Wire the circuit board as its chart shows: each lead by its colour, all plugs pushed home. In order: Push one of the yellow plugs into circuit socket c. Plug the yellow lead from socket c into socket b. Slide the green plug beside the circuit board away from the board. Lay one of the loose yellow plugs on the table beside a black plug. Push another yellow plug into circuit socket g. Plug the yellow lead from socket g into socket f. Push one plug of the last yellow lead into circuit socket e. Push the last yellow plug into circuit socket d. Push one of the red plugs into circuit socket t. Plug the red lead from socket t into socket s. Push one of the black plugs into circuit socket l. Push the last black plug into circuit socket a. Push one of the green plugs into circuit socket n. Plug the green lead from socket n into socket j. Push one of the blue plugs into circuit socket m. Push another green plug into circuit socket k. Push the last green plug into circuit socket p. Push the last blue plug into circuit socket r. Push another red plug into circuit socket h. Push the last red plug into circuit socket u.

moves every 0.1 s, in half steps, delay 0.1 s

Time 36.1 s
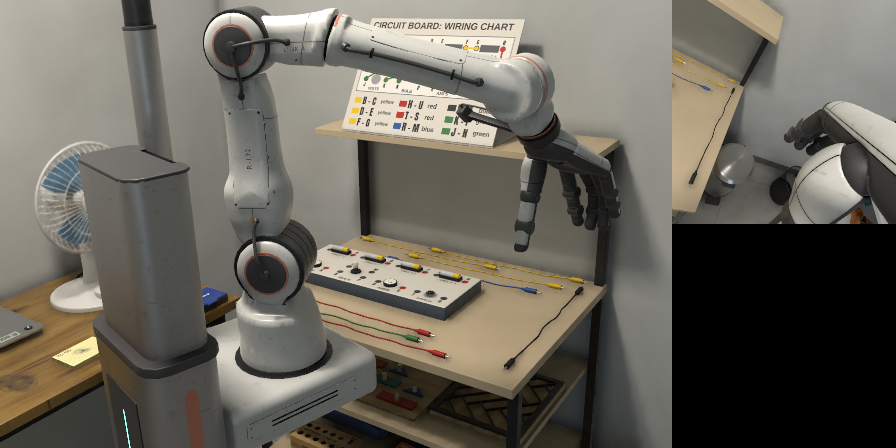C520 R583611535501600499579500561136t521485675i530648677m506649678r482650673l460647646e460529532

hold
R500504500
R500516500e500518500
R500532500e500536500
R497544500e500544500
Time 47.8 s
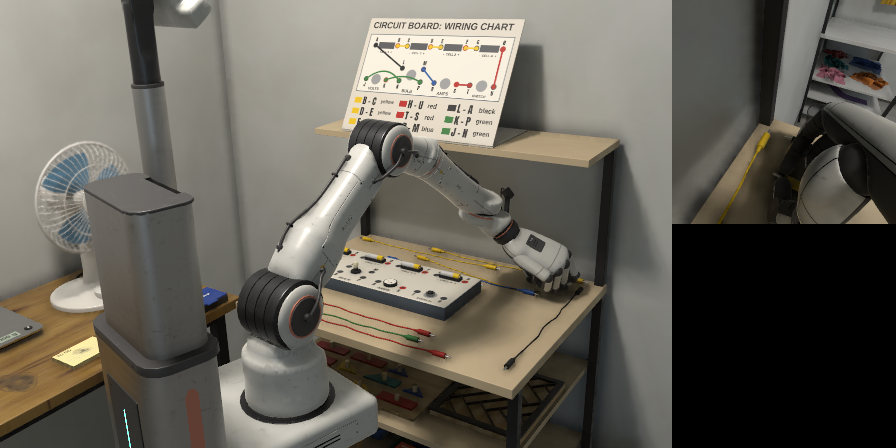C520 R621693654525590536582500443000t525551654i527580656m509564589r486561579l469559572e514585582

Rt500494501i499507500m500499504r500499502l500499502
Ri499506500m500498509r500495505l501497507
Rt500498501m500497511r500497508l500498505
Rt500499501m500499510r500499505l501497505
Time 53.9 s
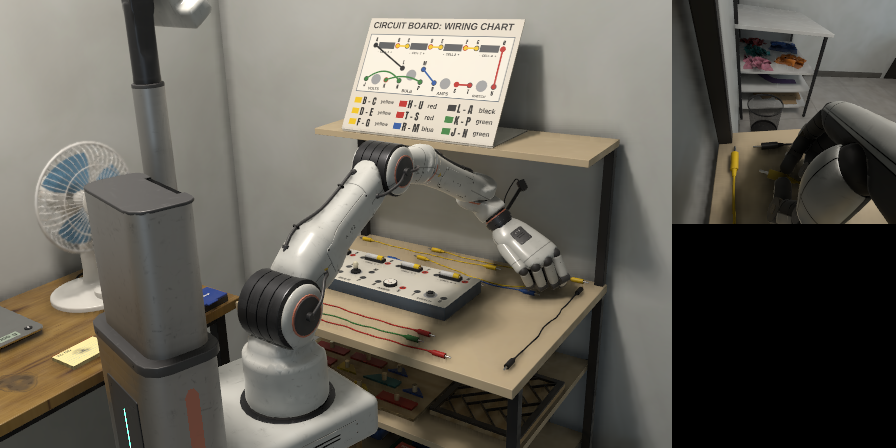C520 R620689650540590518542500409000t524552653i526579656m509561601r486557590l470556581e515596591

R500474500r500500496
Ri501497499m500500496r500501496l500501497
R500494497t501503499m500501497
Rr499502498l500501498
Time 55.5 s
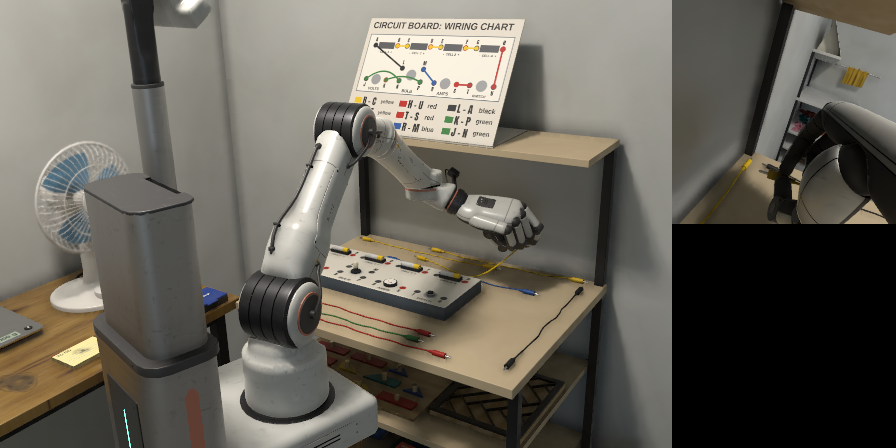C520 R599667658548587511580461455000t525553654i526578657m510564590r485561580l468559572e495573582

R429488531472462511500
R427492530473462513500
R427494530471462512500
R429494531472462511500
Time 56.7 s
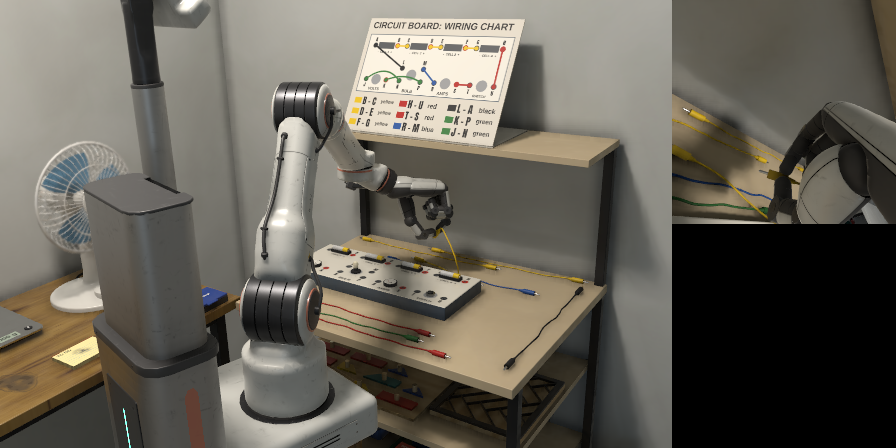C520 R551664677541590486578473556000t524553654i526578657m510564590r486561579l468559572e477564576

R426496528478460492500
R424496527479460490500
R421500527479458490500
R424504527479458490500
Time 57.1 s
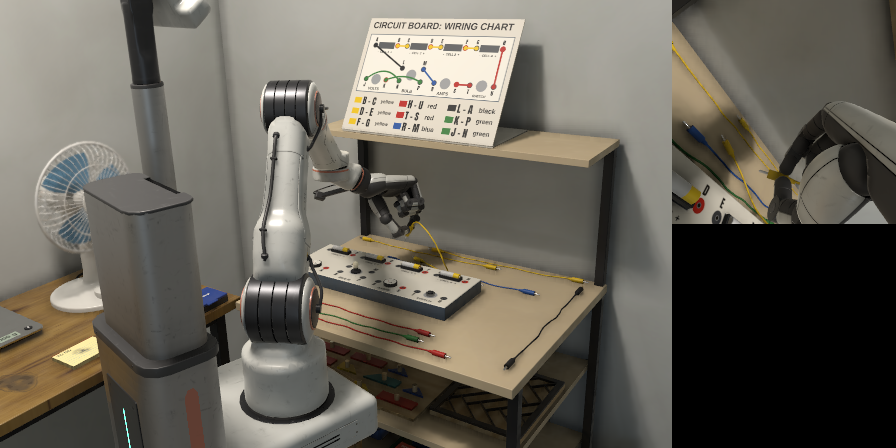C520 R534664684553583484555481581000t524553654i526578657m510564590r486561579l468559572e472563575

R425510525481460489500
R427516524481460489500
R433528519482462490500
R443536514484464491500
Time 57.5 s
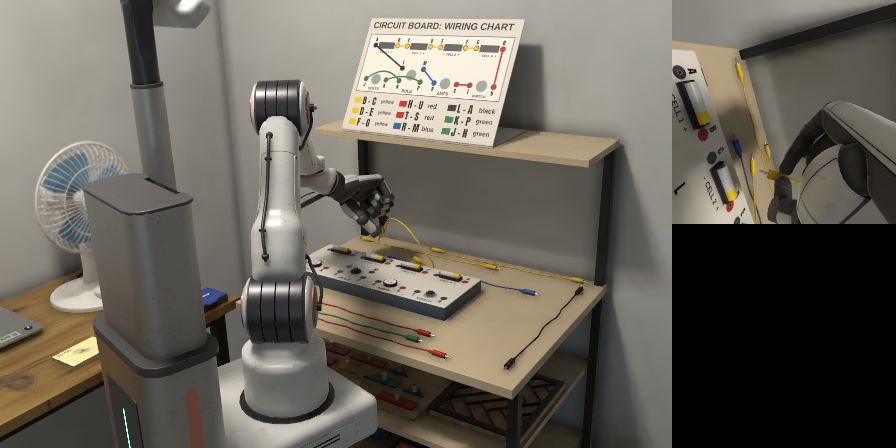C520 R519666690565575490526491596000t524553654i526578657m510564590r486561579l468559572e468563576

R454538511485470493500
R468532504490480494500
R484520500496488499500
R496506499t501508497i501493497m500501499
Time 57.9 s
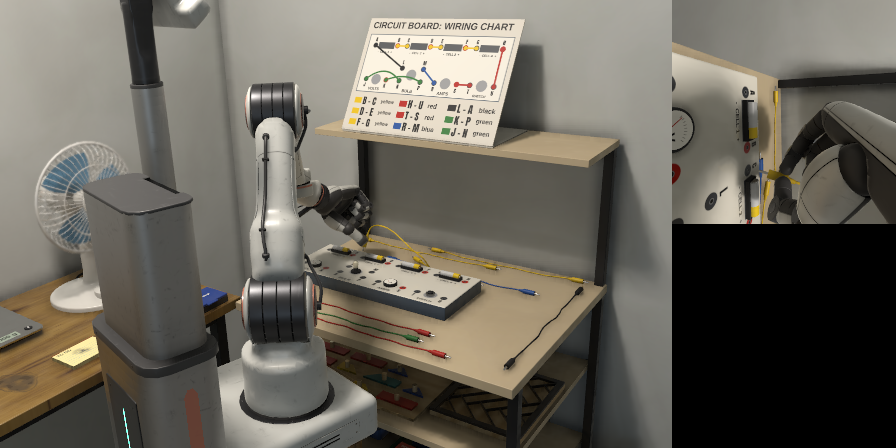C520 R510674693571570495506500600000t524553654i526578657m510564590r486561579l468559572e466565578

Rt501507497i501494497
Rt501504498i501496498
hold
Rm500499501l501500501
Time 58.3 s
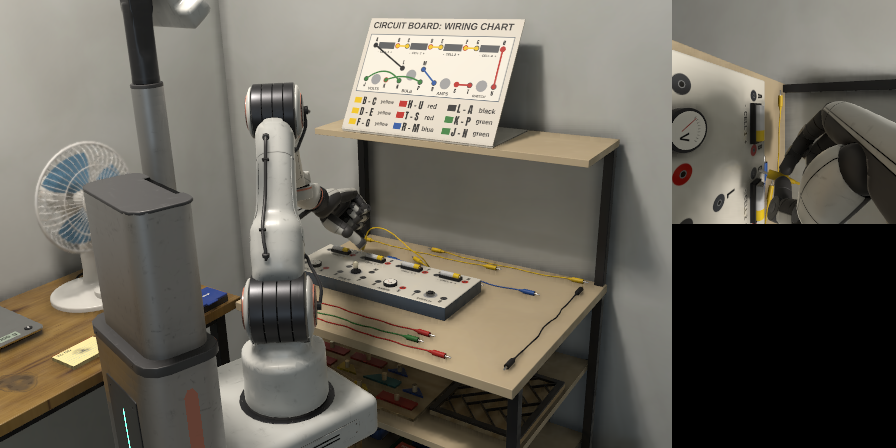C520 R510674693570571496505500600000t525553655i526578657m510565589r486561579l468559572e466564578

hold
R501496498
hold
Rr500499501
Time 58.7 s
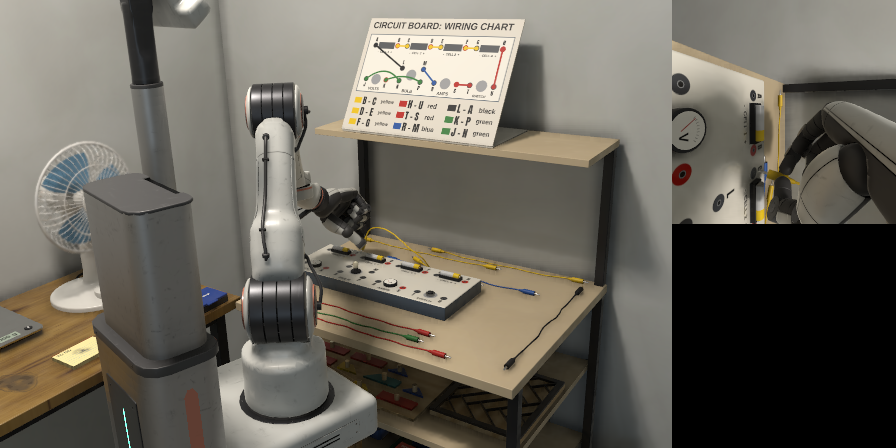C520 R510674693570571496506500600000t525552655i526578657m510564590r486561580l469559573e467564578

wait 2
R502508494
R505514491
R510514495
R510508501
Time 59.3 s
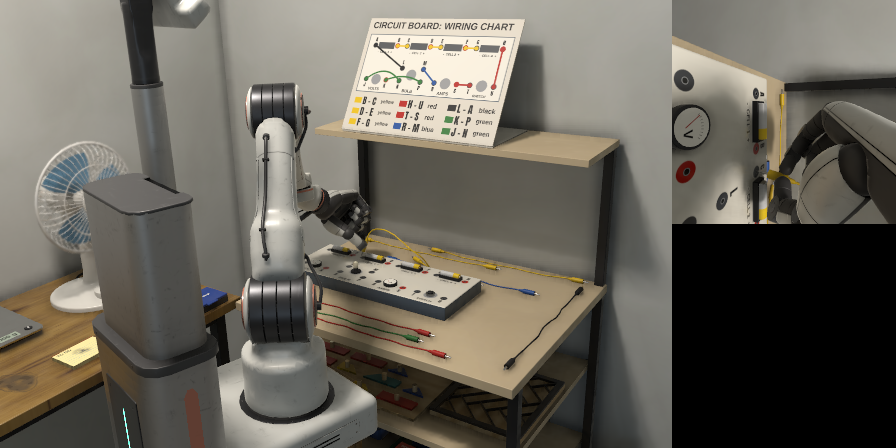C520 R511676692570571496506500600000t525552655i526578657m510564590r486561581l469559573e467565579

R512506505
R510504503
R501500498
R491494495t501506498r500500499
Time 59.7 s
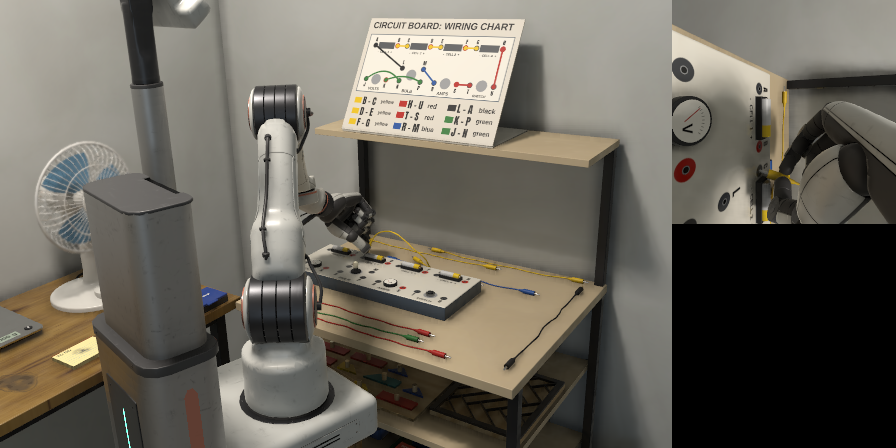C520 R513678693570571496506500600000t525552654i526578657m510564590r486561581l469559573e468566580

R487494494t501505498r500501499
R487498497
R487500497
R489502498
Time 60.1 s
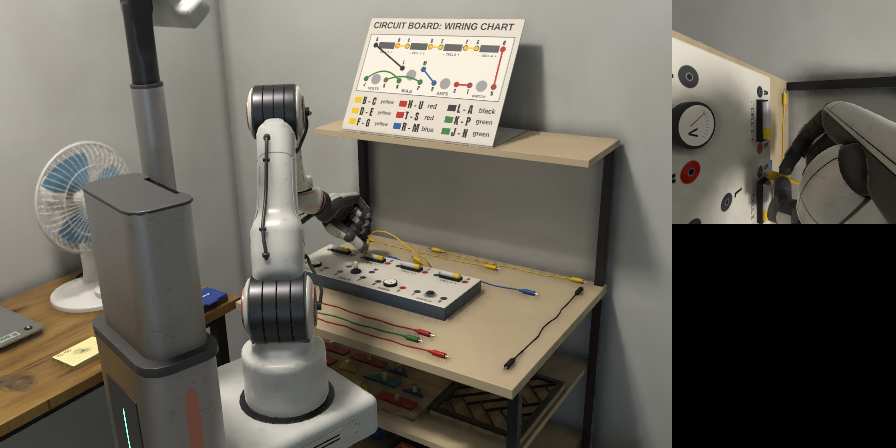C520 R510677693570571496506500600000t525552655i526578657m510564590r486561580l469559573e467565579

R493502496t502506497i501495497
R497504497t502507497i501494497l501500499
Rt501508496i501493496
Rt501509496i501492496
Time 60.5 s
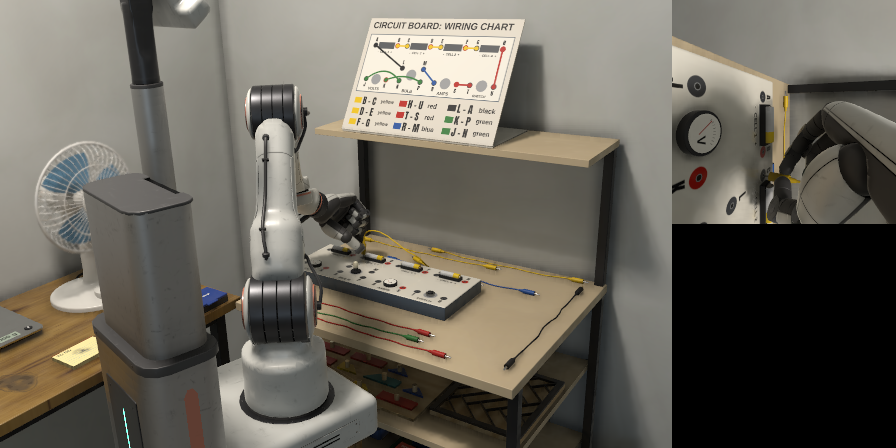C520 R509678693570571496505500600000t525552655i526578657m510564590r486561580l469559573e466565580

Rt502510496i502491496m500501499
hold
Rr500500499
R501502498t502514493i502487493m500499501r499500500l500500501
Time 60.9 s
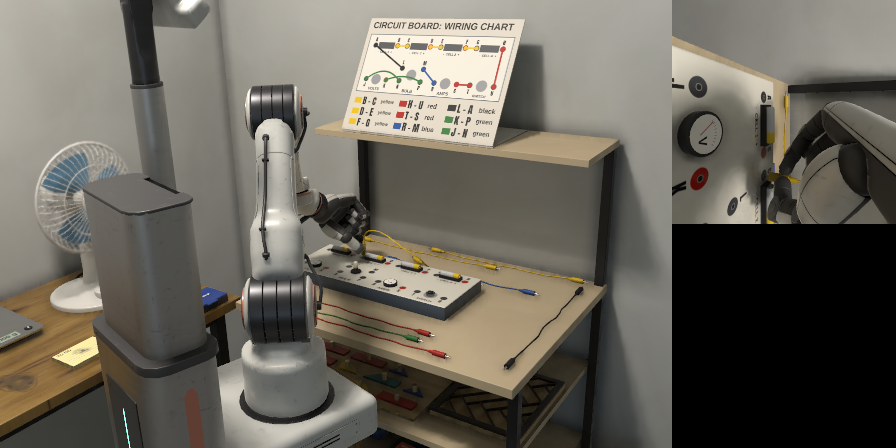C520 R509678693570571496506500600000t525553655i527578657m510564589r486561580l469559572e466565580

R501506498t503520489i503481488
R501506498
Rt504522488i504480487l501500500
Rt502512494i502488494
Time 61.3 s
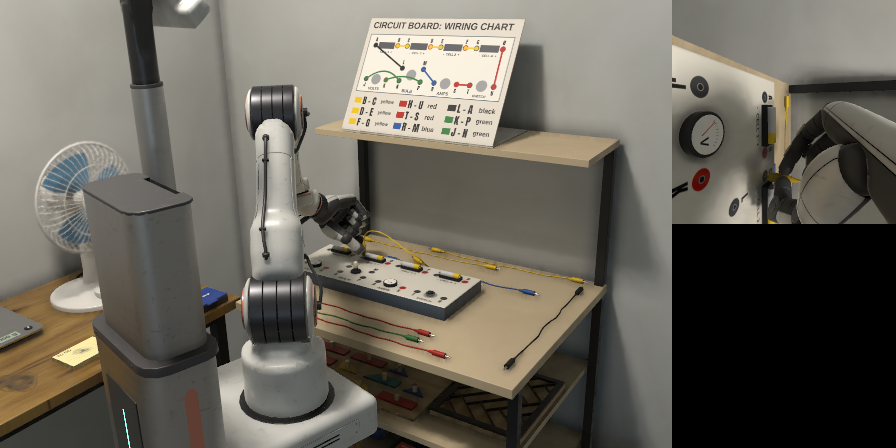C520 R509678693570571496506500600000t525553655i527578657m510563590r485561580l468559573e466566580

R503502497t500501500i500499500l500500499
R504496495504500498500t500499500i500501500l499500500
R507490492514500499500t500498500i499502500l500500501
R507486492521502497500t500497500i500503500l501500500
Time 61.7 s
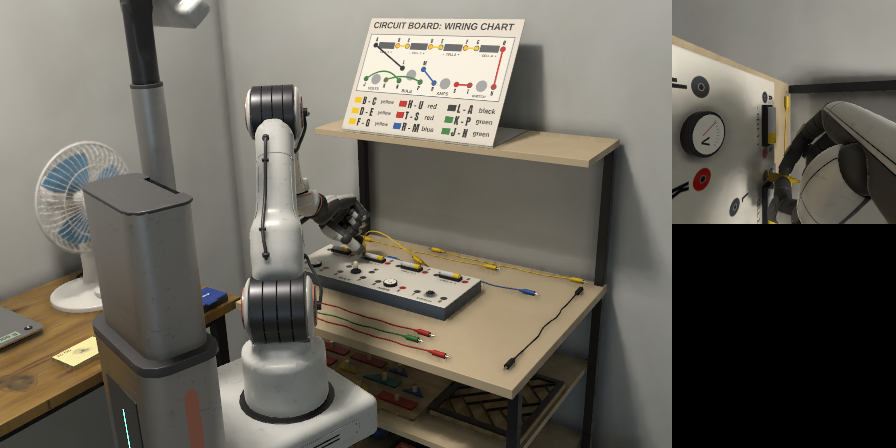C520 R509678693571571498505497600000t525552655i526579657m510563590r485561580l468559573e466565579

R505488494520502499500t500497500i500503500l501500500
R500496497514500499500t500497500i500503500
Rt500499500i500503500m500500502r500499501l501499501
R501498498503500500500m500499508r501498506l501497504
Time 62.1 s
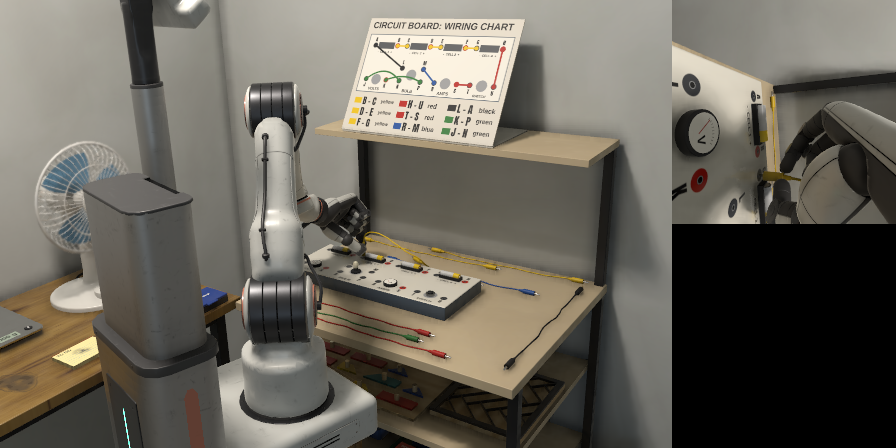C520 R510677692571570507506485599003t525548655i526583657m510563590r485561580l468559573e466564577

R501498498i499501499m499499508r500499506l502496505
Rt500506499i500494499m499499513r500497512l502498510
Rr500498509
Rt500505500
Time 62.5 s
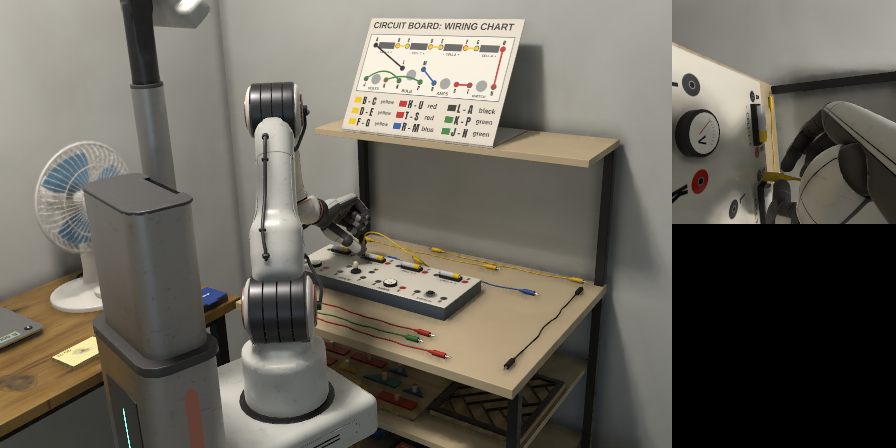C520 R510677692571570507506484599000t524552655i526581657m509561604r486557593l470555583e466564577

Rt500501499i500498498m500500501r500500501
Rt501509495i501490494m500500497r500500497l500501498
Rt502516491i503483490m500499495r500500496l501500496
R500500497t503519490i504482490r500500496l501501496
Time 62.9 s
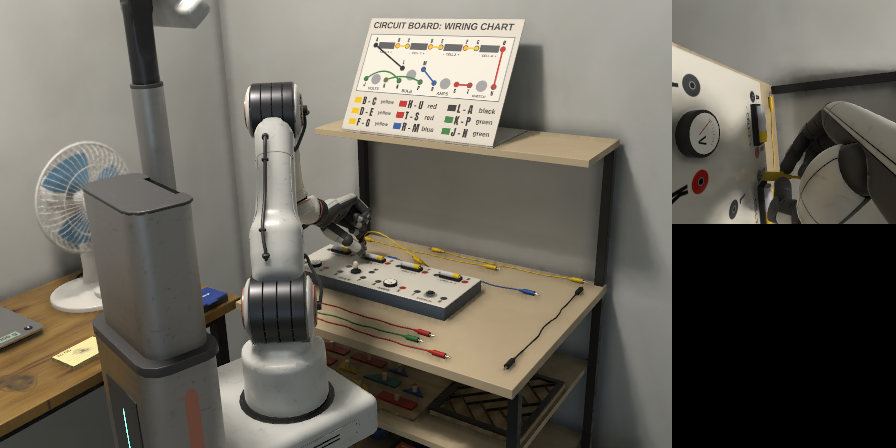C520 R510677692571570507506484599000t524553654i526579656m509561603r486557592l470556583e466564577

R500506497t503520489i504482490m500500495r500500496l501501496
R500512500m500500495r500500496l501501497
R501516498r500501496l500501497
R500516497m500500496r500501496l500501497
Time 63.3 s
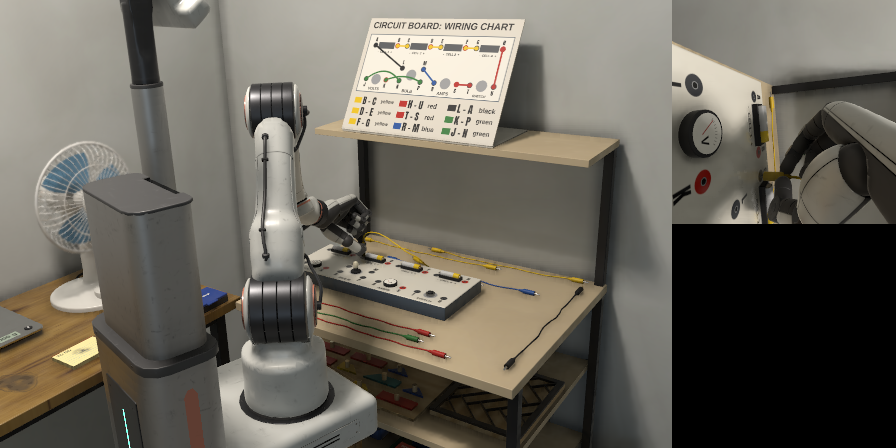C520 R510677692571570507506484599000t524553654i526578655m509561597r486557587l470557578e466565578

R503518497m500500496r500501496l500501497
R503516497
R503518497m500501496r500501496l500501497
R504520498
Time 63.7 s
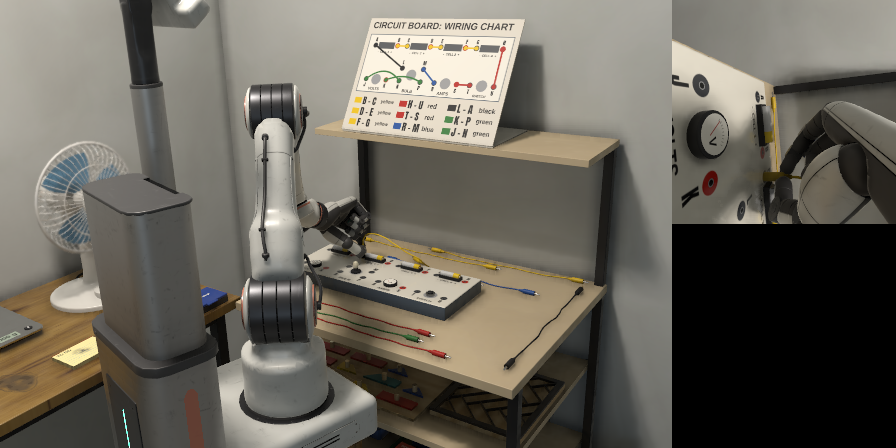C520 R509679692571570507506484598000t523553654i526579655m509561593r486558583l470558574e466565579

hold
Rm500502499r499502499
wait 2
R505508497t502511495i502489495
R504498495t500501500i500499500m500499500r500499500
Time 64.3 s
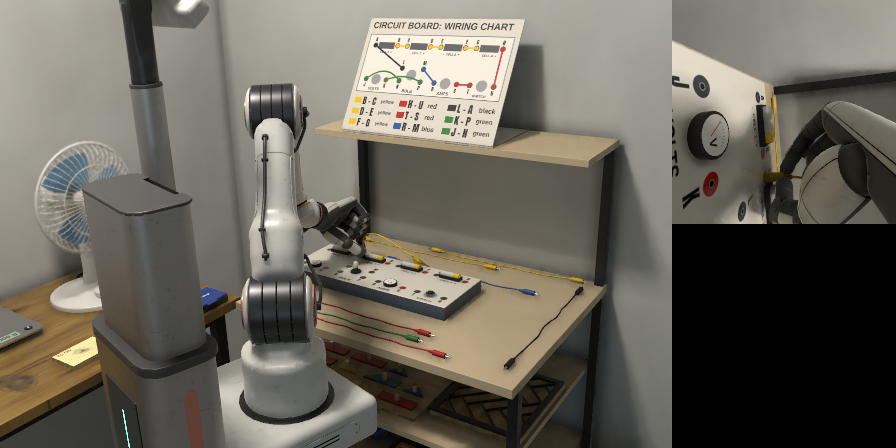C520 R509679692571570507506484598000t523553654i526579655m509564589r486560580l469559572e466565579

R503496497t500499500i500501500
R501494496t499498500i500502500
R495484496t500498500i500502500
R487472497t500497500i500502500
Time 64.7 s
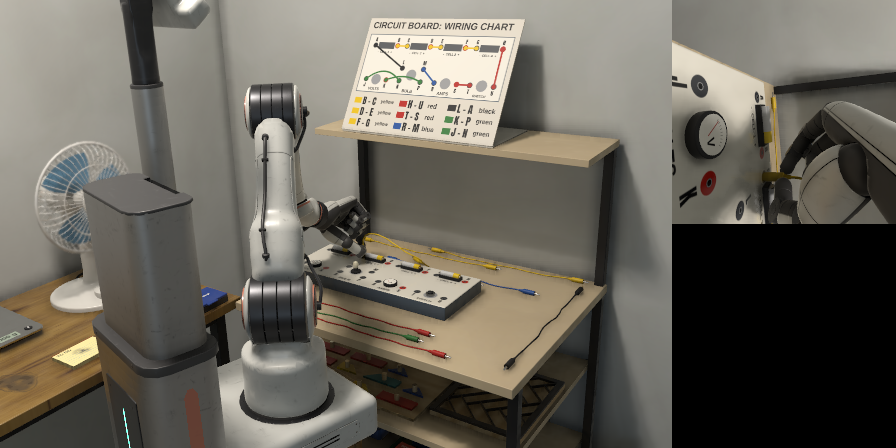C520 R509678692571570507506484599000t523551655i526580656m509563589r486559580l469559572e466564578

R479458497t500496499i499506500m500499506r500499503l500499502
R474452496t501496500i499506501m500498510r500498509l501497508
R484468497m500499512l500499506
R494486498m500500509r500499504l500499503
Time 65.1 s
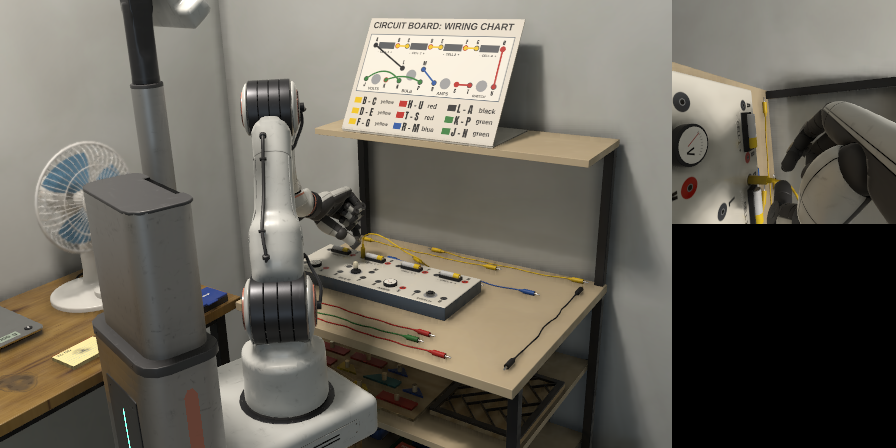C520 R505669692571570507506484599006t524547654i525586656m509561597r486557586l469557578e465561573

Rm500501505r500500503l500500502
Rm500501503r500500503l501500502
R504498501500500503500r500500503l501500502
R521496510505500512500r500500503l501500502
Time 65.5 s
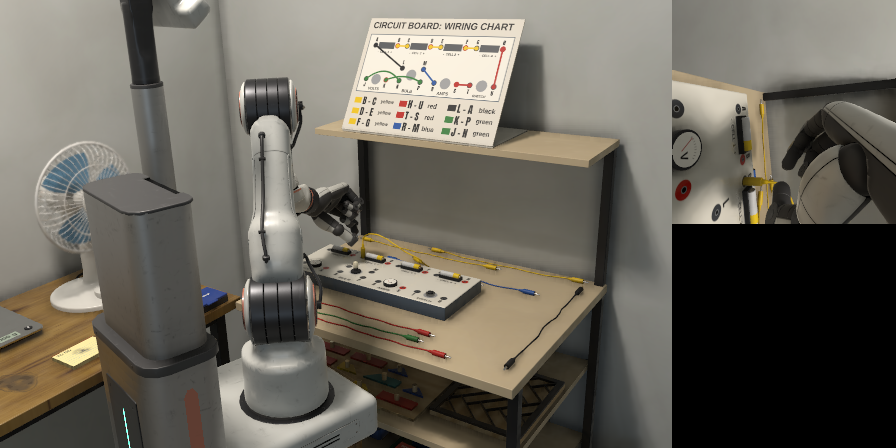C520 R505669692571570507506484599007t524546655i525587657m509562604r486557591l469557581e465561573

R538490520510502525500r500500503l500500502
R553484527515504534500l500500502
R560480531519506540500l500499502
R565478529522508542500
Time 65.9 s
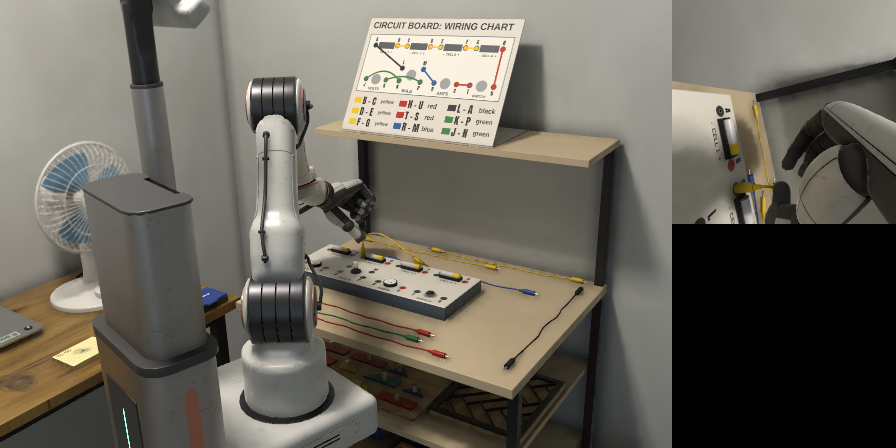C520 R514667698553584513513477596007t524546655i525587657m509562605r486557594l469556583e471561572

R563478522523508541500l501499501
R563482509520510541500
R566488496519514543500
R567496486517516541500
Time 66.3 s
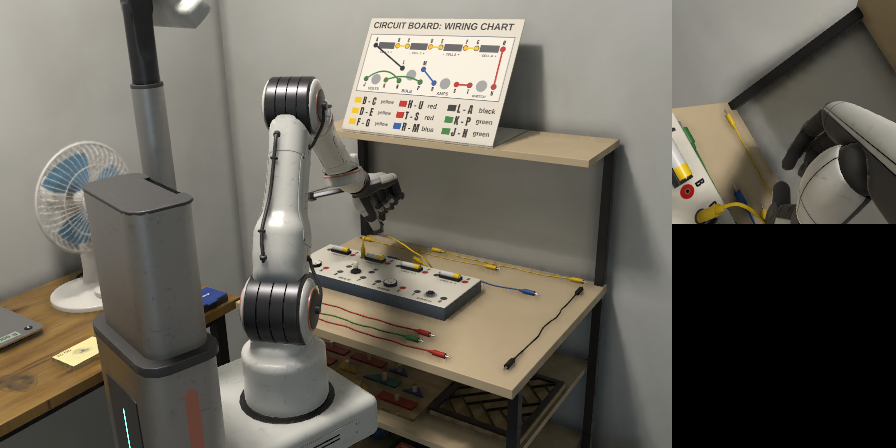C520 R527665701527594522529470591007t524546655i525587657m509562605r486557594l470555584e478561570

R568502479516518540500
R559512477513518537500
R551520478507518535500
R548532481504520535500
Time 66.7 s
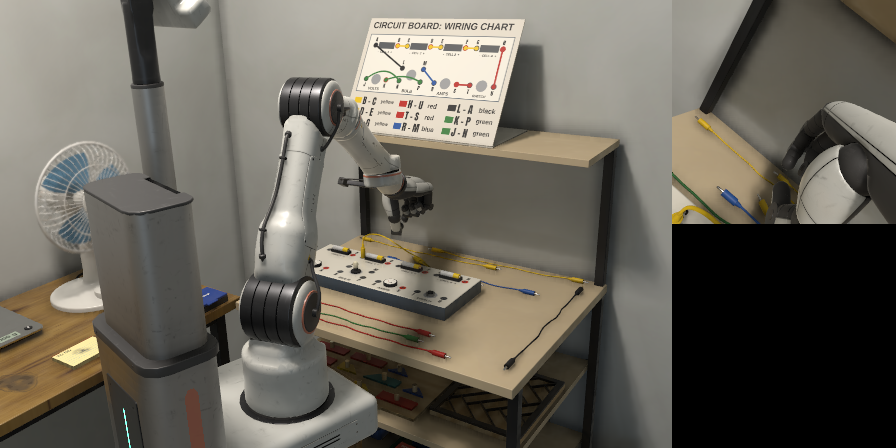C520 R538669697502596529549474583007t524546655i525587657m509562605r486557594l470555584e486562570

R548540481503522537500
R548546481500524537500
R548548481500526537500
R543542484501524533500
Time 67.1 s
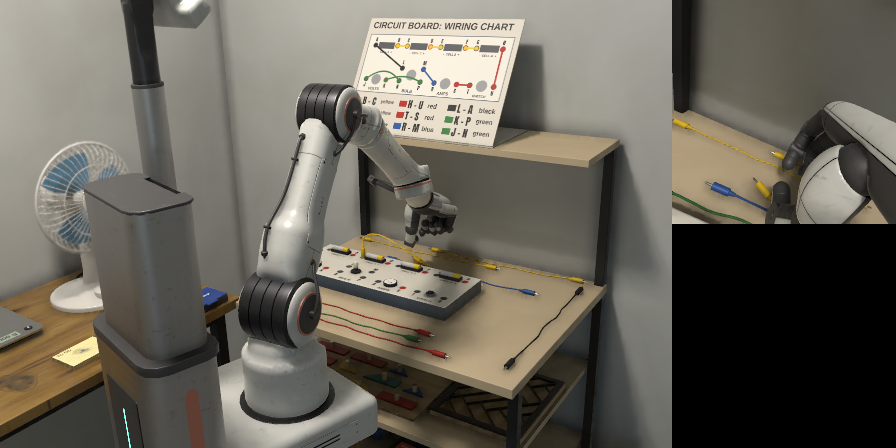C520 R547678694483594530566488574007t524546655i525587657m509562605r486557594l470555584e495567574

R535532487501520527500
R523520491500514516500
R510506495500506506500
R500498497
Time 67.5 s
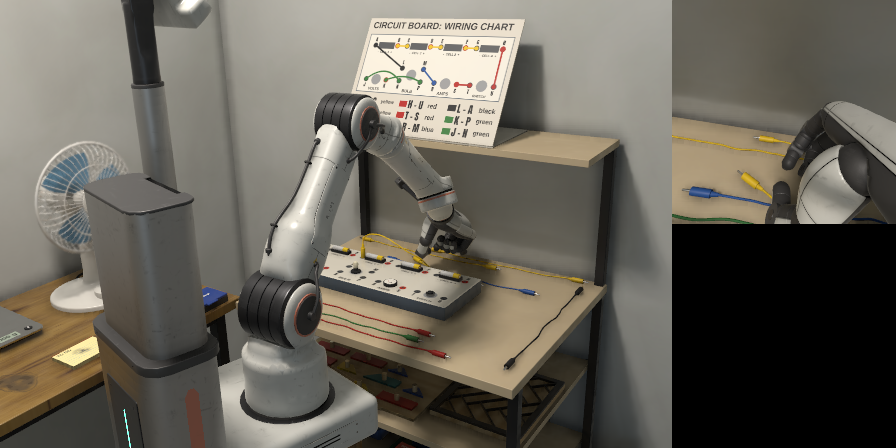C520 R553684692471590533576500565007t524546655i525587657m509562605r486557594l470555584e499571576

hold
hold
hold
R493488499506514500500
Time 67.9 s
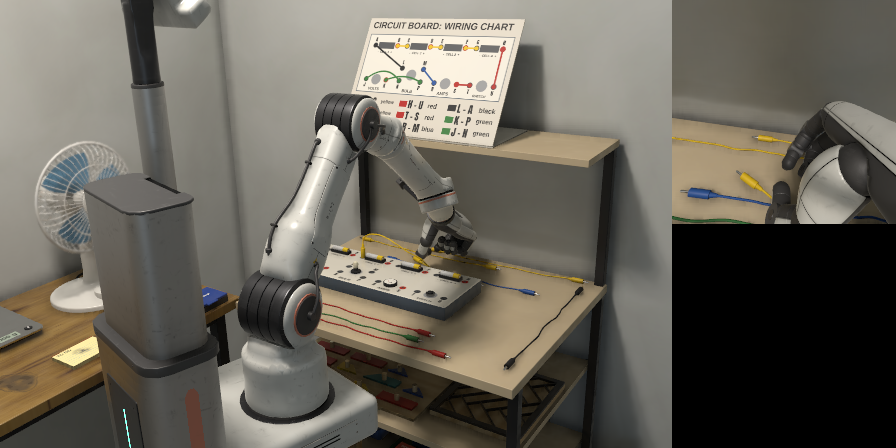C520 R552684692471590533576500565007t524546655i525587657m509562605r486557594l470555584e499570576

R487480497510528501500
R485486495507526501500
R488500495503518500500
R491508495500514500500
